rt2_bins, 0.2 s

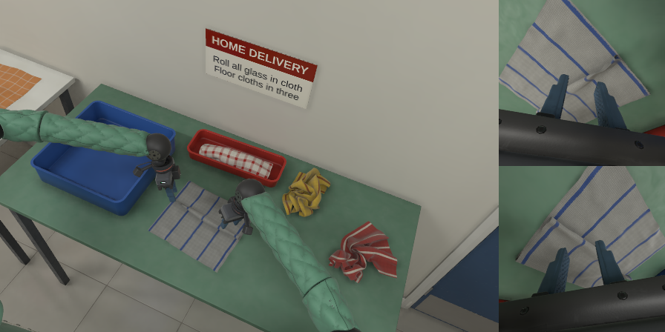R 751 -167 957, -5 26 -96, -81 55 19, 36. L 751 61 958, -7 -26 -96, 86 48 -19, 35. Camera 115 -472 2140, 58 24 -78, 47 -88 8

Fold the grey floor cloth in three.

0 121 128 128 130 114 106 172 120 128 129 125 115 150 173
